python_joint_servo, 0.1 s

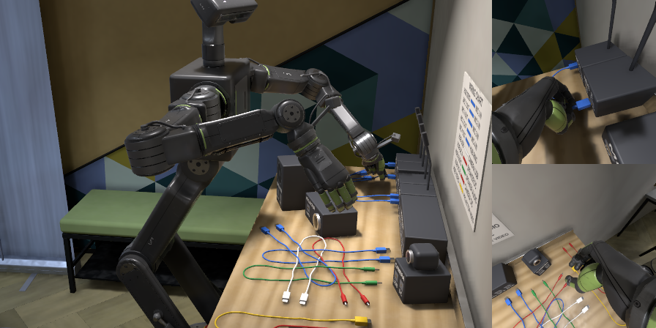R joints 93 96 -82 126 -108 72 -82, 413 -393 292, 29 46 -84, 60 -77 -21, 19, tips 15 30 125, 21 64 125, 4 64 125, -12 65 122, -27 67 109. L joints 77 46 -113 85 -139 80 -17, 537 398 28, 41 7 -91, 11 -99 -2, 0, tips 11 -47 102, 20 -48 105, 7 -45 63, -10 -43 56, -22 -42 51. Torso joints 459. Base. Camera 439 -1563 794, -19 92 -35, 98 21 0
right.servo_j([1.630, 1.668, -1.430, 2.193, -1.878, 1.248, -1.427])
right.gripper.move(0.019)
right.move_thumb(0.015, 0.030, 0.125)
right.move_index(0.021, 0.064, 0.125)
right.move_middle(0.004, 0.064, 0.125)
right.move_ring(-0.012, 0.065, 0.122)
right.move_little(-0.027, 0.067, 0.109)
left.servo_j([1.340, 0.801, -1.969, 1.485, -2.430, 1.399, -0.289])
left.gripper.move(0.000)
left.move_thumb(0.011, -0.047, 0.102)
left.move_index(0.020, -0.048, 0.105)
left.move_middle(0.007, -0.045, 0.063)
left.move_ring(-0.010, -0.043, 0.056)
left.move_little(-0.022, -0.042, 0.051)
torso.move(0.459)
base.move(0.000, 0.000, 0.000)

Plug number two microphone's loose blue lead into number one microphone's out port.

right.servo_j([1.628, 1.662, -1.432, 2.186, -1.880, 1.247, -1.427])
right.gripper.move(0.020)
right.move_little(-0.028, 0.067, 0.109)
left.servo_j([1.352, 0.776, -1.955, 1.440, -2.418, 1.384, -0.321])
left.move_thumb(0.023, -0.070, 0.082)
left.move_index(0.027, -0.024, 0.082)
left.move_middle(0.007, -0.044, 0.063)
left.move_little(-0.021, -0.041, 0.052)
